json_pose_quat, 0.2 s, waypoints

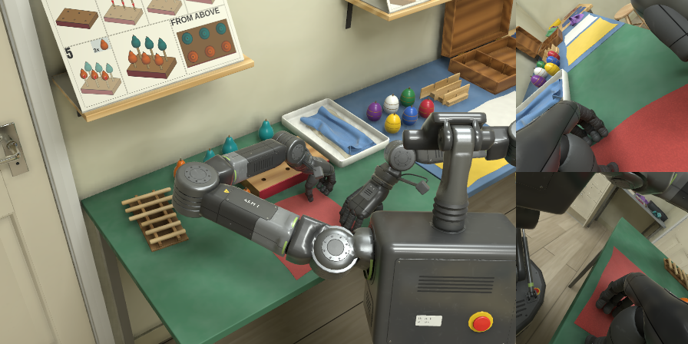R 332 117 16, -2 3 -100, -60 80 3, 38, tips 15 17 125, 21 70 125, 4 70 125, -13 70 122, -27 73 109. L 484 220 15, 0 -1 -100, -59 81 -1, 36, tips 15 -17 124, 21 -69 125, 4 -69 125, -13 -69 122, -28 -71 109. Base. Camera -764 358 1083, 78 2 -62, 3 -100 0
{"right": {"position": [0.332, 0.117, 0.016], "rotation": [0.006, 0.314, -0.949, -0.015], "gripper": 0.038, "thumb": [0.015, 0.017, 0.125], "index": [0.021, 0.070, 0.125], "middle": [0.004, 0.070, 0.125], "ring": [-0.013, 0.070, 0.122], "little": [-0.027, 0.073, 0.109]}, "left": {"position": [0.484, 0.220, 0.015], "rotation": [0.002, 0.312, -0.950, 0.003], "gripper": 0.036, "thumb": [0.015, -0.017, 0.124], "index": [0.021, -0.069, 0.125], "middle": [0.004, -0.069, 0.125], "ring": [-0.013, -0.069, 0.122], "little": [-0.028, -0.071, 0.109]}, "base": [0.000, 0.000, 0.000]}

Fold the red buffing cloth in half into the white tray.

{"right": {"position": [0.331, 0.117, 0.013], "rotation": [0.007, 0.315, -0.949, -0.016], "gripper": 0.000, "thumb": [0.018, 0.051, 0.114], "index": [0.020, 0.054, 0.121], "middle": [0.004, 0.061, 0.122], "little": [-0.027, 0.072, 0.109]}, "left": {"position": [0.485, 0.220, 0.013], "rotation": [-0.006, 0.311, -0.950, 0.003], "gripper": 0.024, "thumb": [0.015, -0.024, 0.124], "index": [0.021, -0.069, 0.126], "middle": [0.004, -0.070, 0.126], "ring": [-0.013, -0.070, 0.122], "little": [-0.027, -0.072, 0.109]}, "base": [-0.001, 0.000, 0.000]}
